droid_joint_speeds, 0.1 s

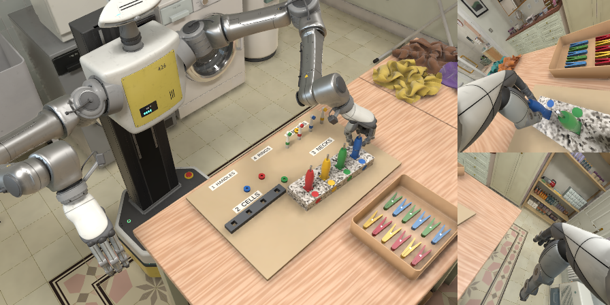R joints 47 96 -19 100 -95 82 -149, 553 -453 250, 0 0 -100, 98 -17 0, 104, tips 9 -10 133, 25 112 135, 7 113 135, -11 113 131. L joints 96 66 -99 104 64 -76 105, 729 327 111, 1 0 -100, -76 -65 -1, 11, tips 15 -32 134, 17 -69 135, 7 -48 67, -11 -47 60. Torso joints 619. Base. Camera 1128 -572 1076, -51 45 -73, 70 71 -6

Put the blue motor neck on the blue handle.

[-0.03, 0.01, 0.00, 0.01, 0.00, -0.03, 0.00, 0.00, 0.000, 0.000, 0.000, 0.000, 0.000, 0.000, 0.000, 0.000, 0.000, 0.000, 0.000, 0.000, -0.07, 0.38, -0.06, 0.03, 0.14, 1.42, -1.88, 1.00, 0.000, 0.000, 0.000, 0.000, 0.000, 0.000, 0.000, 0.000, 0.000, 0.000, 0.000, 0.000, 0.009, 0.000, 0.000, 0.00]
